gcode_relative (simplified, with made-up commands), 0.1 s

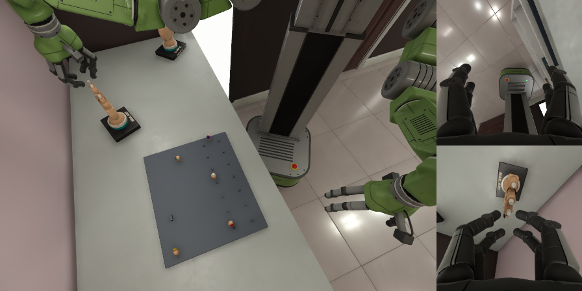R 400 -721 230, -8 -15 -99, 93 -37 -2, 24, tips 19 -21 147, 18 19 146, -18 15 146, -18 -16 146. L 561 106 102, 0 0 -100, 0 -100 0, 126, tips 18 74 147, 18 -74 147, -18 -74 147, -18 74 147. Base. Camera 752 -218 638, -47 -13 -87, -24 97 -1

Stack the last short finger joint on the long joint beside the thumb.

T1 G91 G1 X6.1 Y13.8 Z4.3 A0.0 B0.0 C0.0 S25.5
T1 M100 (index) 0.0 0.8 1.0
T1 M100 (ring) 0.0 -1.0 0.1
